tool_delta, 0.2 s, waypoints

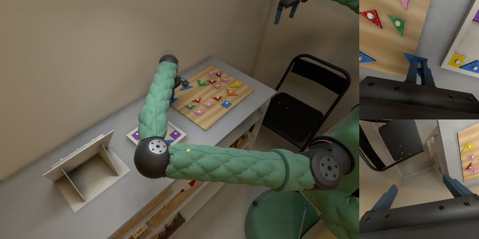R 550 606 1245, 0 100 0, -81 0 -58, 110. L -50 838 876, 0 100 0, -65 0 -76, 11. Camera 912, 0 75 66, 100 1 0

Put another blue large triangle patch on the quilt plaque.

R500501500 L530545501500500535499
